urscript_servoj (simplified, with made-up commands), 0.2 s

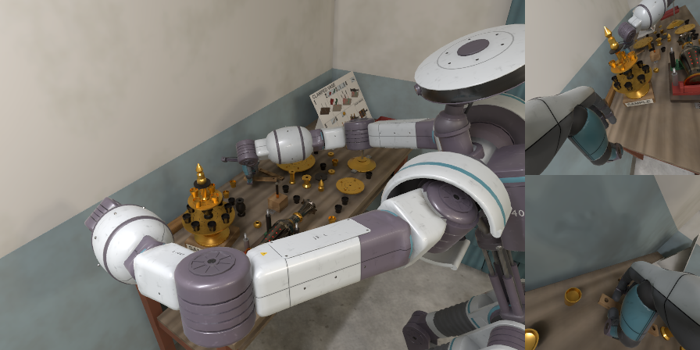R joints 92 18 -77 64 30 -96 104, 915 -133 28, 2 -3 -100, 50 -86 3, 5, tips 24 39 133, 27 74 135, 9 55 80. L joints -42 111 54 84 129 -51 -53, 744 499 203, 0 0 -100, -64 76 0, 43, tips 21 -26 153, 30 -89 155, 5 -90 155. Torso joints 461. Base. Camera -60 870 983, 56 -62 -56, -77 -63 -7
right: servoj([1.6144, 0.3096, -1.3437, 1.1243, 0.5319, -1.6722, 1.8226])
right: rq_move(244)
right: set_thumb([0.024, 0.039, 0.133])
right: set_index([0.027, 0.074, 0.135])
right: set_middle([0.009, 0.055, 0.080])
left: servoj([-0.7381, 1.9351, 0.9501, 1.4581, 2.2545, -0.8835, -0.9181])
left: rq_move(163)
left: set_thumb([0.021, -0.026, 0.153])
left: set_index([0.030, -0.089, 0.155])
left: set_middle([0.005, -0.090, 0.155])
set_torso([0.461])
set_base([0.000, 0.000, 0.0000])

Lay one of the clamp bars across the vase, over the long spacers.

right: servoj([1.6283, 0.3704, -1.3732, 1.2607, 0.5563, -1.6307, 1.7448])
right: rq_move(255)
right: set_thumb([0.025, 0.046, 0.130])
right: set_index([0.028, 0.067, 0.132])
right: set_middle([0.009, 0.056, 0.078])
left: rq_move(162)
left: set_thumb([0.021, -0.025, 0.153])
left: set_middle([0.005, -0.089, 0.155])
set_base([0.000, 0.000, -0.0001])
